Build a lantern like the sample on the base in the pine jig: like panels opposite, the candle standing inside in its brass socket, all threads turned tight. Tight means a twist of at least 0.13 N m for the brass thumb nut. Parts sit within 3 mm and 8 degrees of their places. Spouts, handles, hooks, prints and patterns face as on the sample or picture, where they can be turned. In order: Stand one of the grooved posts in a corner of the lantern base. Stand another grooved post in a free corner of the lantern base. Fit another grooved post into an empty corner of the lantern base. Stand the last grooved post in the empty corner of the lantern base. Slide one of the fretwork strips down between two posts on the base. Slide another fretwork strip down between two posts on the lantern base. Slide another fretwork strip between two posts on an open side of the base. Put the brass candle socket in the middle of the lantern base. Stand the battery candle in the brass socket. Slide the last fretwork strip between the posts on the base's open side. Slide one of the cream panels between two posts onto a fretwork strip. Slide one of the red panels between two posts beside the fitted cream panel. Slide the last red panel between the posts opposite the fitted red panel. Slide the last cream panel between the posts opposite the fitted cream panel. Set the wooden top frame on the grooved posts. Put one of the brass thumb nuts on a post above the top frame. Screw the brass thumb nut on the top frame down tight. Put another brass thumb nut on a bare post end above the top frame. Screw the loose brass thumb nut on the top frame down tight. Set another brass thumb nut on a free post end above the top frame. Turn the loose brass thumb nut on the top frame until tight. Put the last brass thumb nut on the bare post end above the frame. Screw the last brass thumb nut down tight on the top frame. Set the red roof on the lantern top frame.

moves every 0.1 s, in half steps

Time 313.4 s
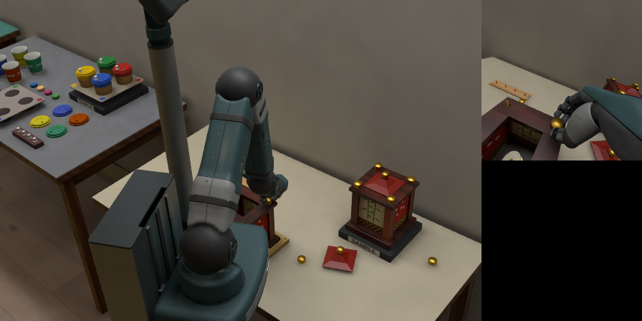C536 R503795603473592528572500570019t514529624i524564625m505563623e490665540

R497498508477462474500t500496500i500505500m500505501
R495500507474452468500t501493500i500506500m501508501
R495500505478452469500t501493500m501505502
R493500503484452469500
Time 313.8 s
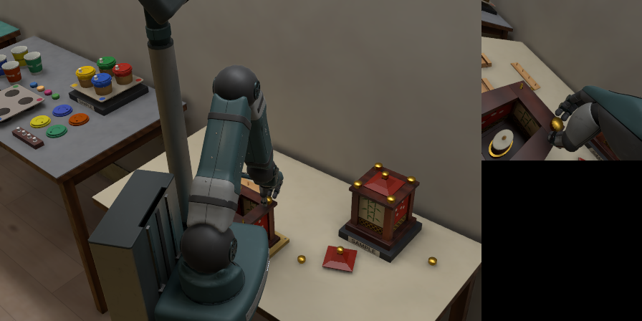C536 R503796604487599507548500588031t515523624i524570625m506570624e488664539

R492498501486452470500t500499500i500501500m500501501
R492500501490454468500
R494500501492454469500
R494500499497452467500
